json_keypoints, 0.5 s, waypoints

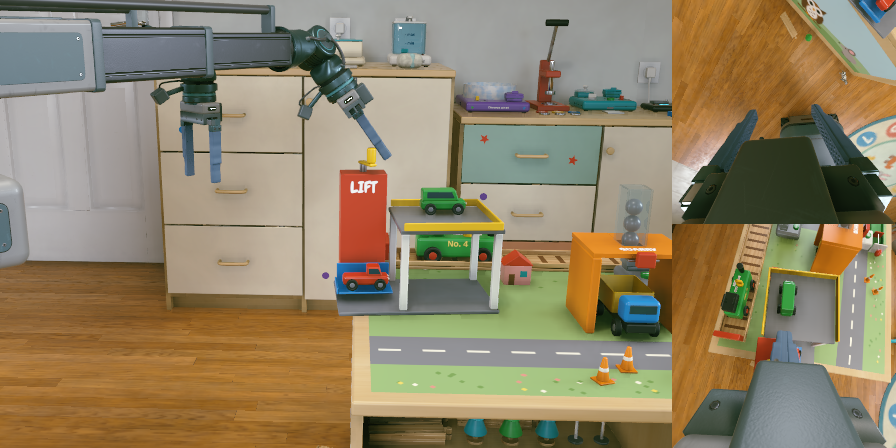R 906 -79 781, 44 -37 -81, -64 -77 1, 0. L 654 168 737, 0 0 -100, 0 -100 0, 80. Camera -105 -1014 1012, 66 70 -26, 73 -69 1
{"right": {"points": [853.2, -34.4, 878.9, 912.8, -71.5, 781.1, 900.0, -86.9, 781.2]}, "left": {"points": [654.4, 167.8, 857.3, 654.1, 117.7, 737.3, 654.1, 217.7, 737.3]}}

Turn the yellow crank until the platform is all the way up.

{"right": {"points": [801.9, -10.3, 879.8, 861.8, -47.1, 782.0, 848.4, -63.4, 782.1]}, "left": {"points": [654.4, 167.4, 857.5, 654.2, 117.4, 737.5, 654.3, 217.4, 737.5]}}
